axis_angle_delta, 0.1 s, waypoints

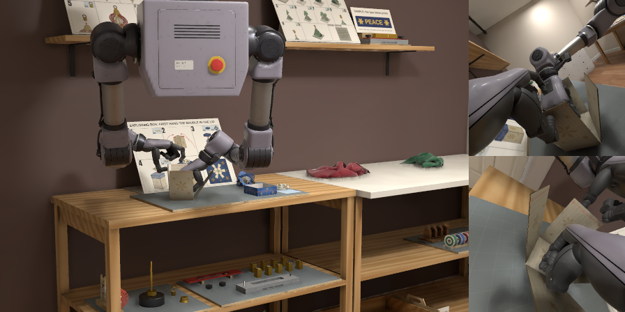R 464 -61 19, 2 5 -100, 20 98 6, 0, tips 21 43 80, 19 35 119, 5 44 74, -11 40 67, -27 37 59. L 485 -18 122, 1 -51 -86, -3 86 -51, 29, tips 16 -16 108, 24 -77 109, 5 -43 74, -11 -40 66, -27 -38 59. Base. Camera -1880 329 443, 97 -23 -12, -23 -97 0

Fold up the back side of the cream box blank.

right position: -0.3 -0.2 -0.8; rotation: -0.71 0.69 0.16 0.2; thumb: 0.1 0.0 0.0; index: 0.1 0.7 0.4; middle: 0.0 0.0 0.0; ring: 0.0 0.0 0.0; little: 0.0 0.0 0.0
left position: -0.8 -3.8 0.2; rotation: -1.00 -0.03 -0.01 5.3; gripper: 2.9; thumb: 0.0 0.0 0.0; index: 0.0 0.0 0.0; middle: 0.0 0.0 0.1; ring: 0.0 0.1 0.1; little: 0.0 0.0 0.0
base: 0.0 0.0 0.0
